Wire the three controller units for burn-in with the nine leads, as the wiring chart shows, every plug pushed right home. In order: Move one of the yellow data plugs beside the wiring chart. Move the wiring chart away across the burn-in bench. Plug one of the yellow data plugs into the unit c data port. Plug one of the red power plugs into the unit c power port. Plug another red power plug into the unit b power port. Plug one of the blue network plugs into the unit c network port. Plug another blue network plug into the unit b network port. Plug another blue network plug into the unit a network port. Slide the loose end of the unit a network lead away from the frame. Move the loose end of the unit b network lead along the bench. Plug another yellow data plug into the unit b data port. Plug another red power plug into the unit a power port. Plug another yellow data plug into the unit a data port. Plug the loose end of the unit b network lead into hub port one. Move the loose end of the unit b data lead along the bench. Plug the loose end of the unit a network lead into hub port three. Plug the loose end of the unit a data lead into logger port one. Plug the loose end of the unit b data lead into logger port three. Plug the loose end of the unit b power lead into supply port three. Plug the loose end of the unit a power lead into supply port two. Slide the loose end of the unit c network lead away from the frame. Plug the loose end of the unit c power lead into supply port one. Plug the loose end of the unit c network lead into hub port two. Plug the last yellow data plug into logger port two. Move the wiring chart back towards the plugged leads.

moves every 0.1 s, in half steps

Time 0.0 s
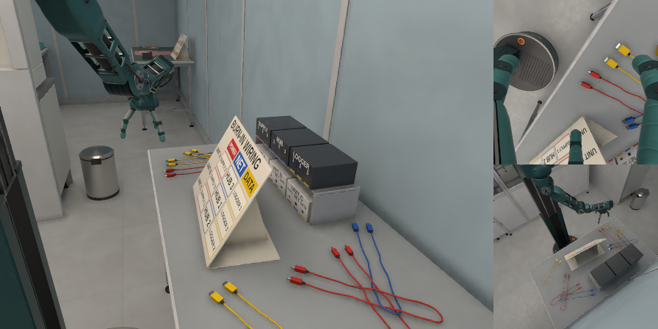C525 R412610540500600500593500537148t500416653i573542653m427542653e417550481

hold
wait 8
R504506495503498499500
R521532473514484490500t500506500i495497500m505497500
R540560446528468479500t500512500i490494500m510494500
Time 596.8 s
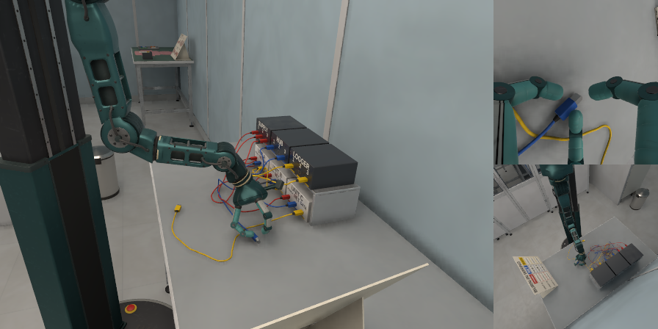C525 R514646441531580448447470421035t500474637i523513636m478513636e424577450

R490504495
R492502494
R492496496
R493488498
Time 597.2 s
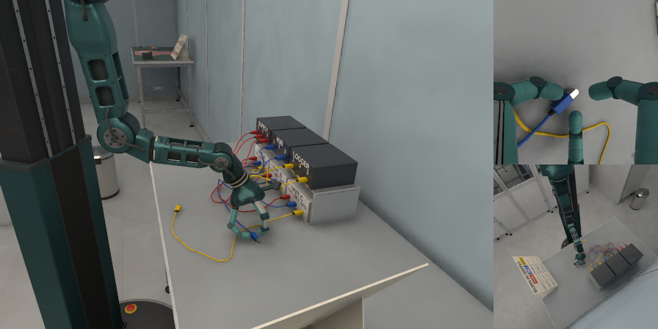C525 R512646440531580448447470421036t500474637i523513636m476514637e422577450

R490484503m501500500
R481486514m501499499
R470488526
R464490532
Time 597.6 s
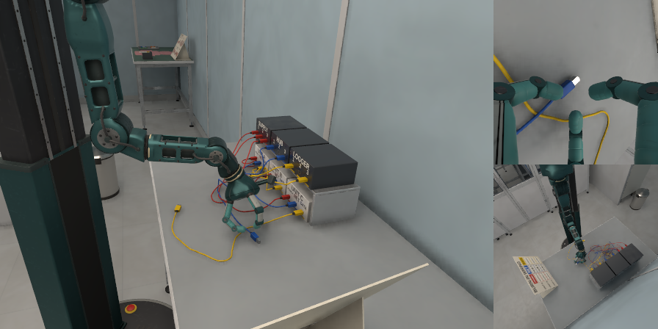C525 R507643443531580448447470421036t500474637i523513636m477513637e417577449

R466490532
R479494521
hold
hold
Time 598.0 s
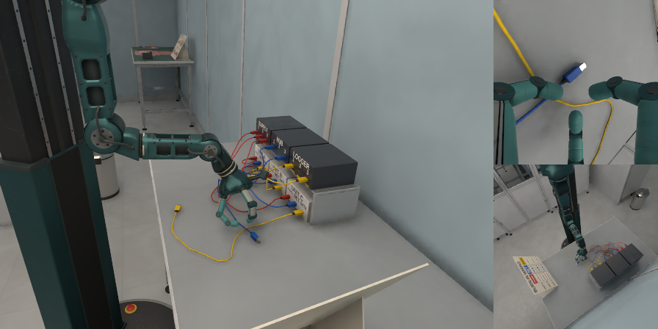C525 R504642447531580448447470421036t500474637i523513636m477513636e413577448

hold
hold
R505504488t500503500i498499500m502499500
R511508476499502498500t500505500i496498500m504498500
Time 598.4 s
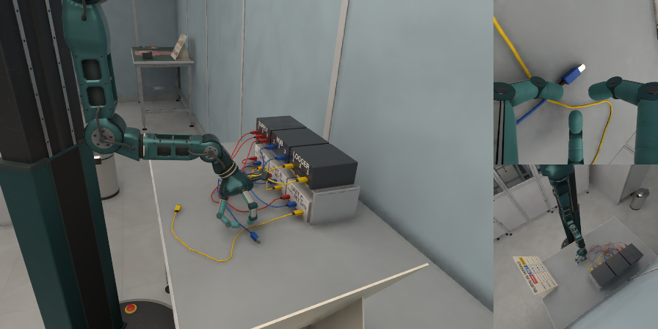C525 R504643445531580448447470421034t500475637i522513636m478513636e414577449

R515512468m504498500
R514512471t500504500i496498500m504498500
R511510480t500500499i498499499m502499499
R505508490t500503497i494496496m506496496
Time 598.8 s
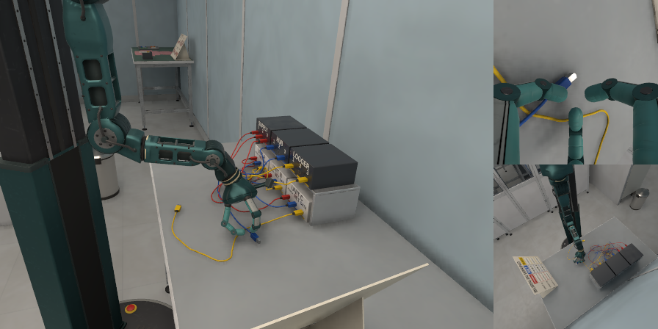C525 R507645440531580448446470422025t500479636i518510636m482511636e416577449

R501506497t500499500i499500500m501499500
Rt500503498i495497497m505497497
R500500500t500500502i501501502m499501502
Rt500502499i497498499m503498499
Rt500505498i493496497m507496497
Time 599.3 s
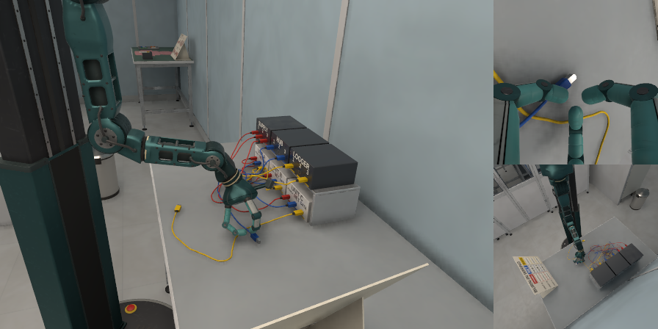C525 R507646440531579448446470422019t500481636i515509635m485509635e416577449

Rt500500501i502501502m498501502
R500502500
R500506500
R500510500503498501500
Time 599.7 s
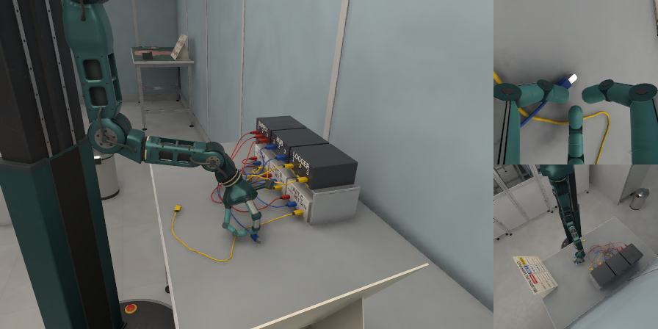C525 R507646440531579448446470422020t500482636i516509636m484509636e416577449

R503506501t500499500
R505502503
R508502504
R510500505t500497502
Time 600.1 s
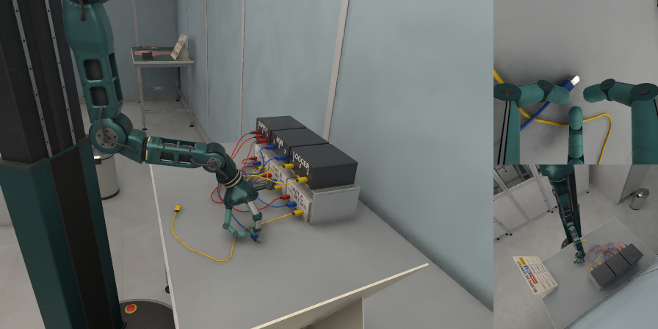C525 R508647440531580449447471421021t500482635i517510637m483510637e417577449

R510500505
R510500505
R510502505t500498502
R510502505
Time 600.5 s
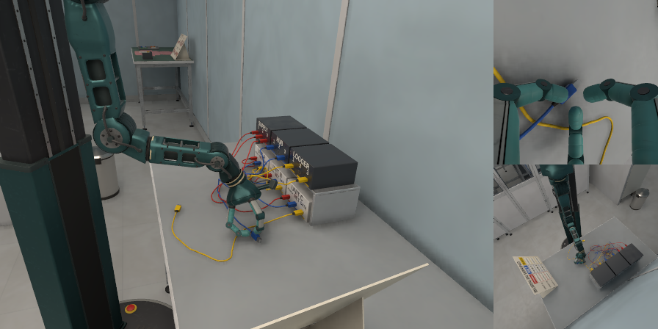C525 R510647442531580449447470421022t500480636i517510637m483510637e420577449

R510502505
R510504505
R508506504
R508506504
